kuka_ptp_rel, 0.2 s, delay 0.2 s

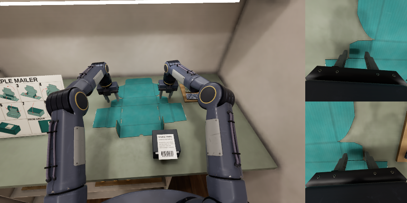R joints -2 65 16 42 -31 74 15, 679 -128 895, 7 9 -99, 3 -100 -9, 50. L joints -3 64 -7 40 -9 76 4, 671 199 895, 0 -9 -100, 2 -100 9, 50. Torso joints 491. Base. Head -4 46. Camera 55 -5 1505, 69 -5 -72, -7 -100 0

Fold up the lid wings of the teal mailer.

R: PTP_REL {A1 -0.39, A2 0.54, A3 -0.85, A4 0.14, A5 -1.72, A6 -8.48, A7 0.74}
L: PTP_REL {A1 -0.42, A2 0.38, A3 -0.28, A4 0.23, A5 -0.56, A6 -8.49, A7 0.83}
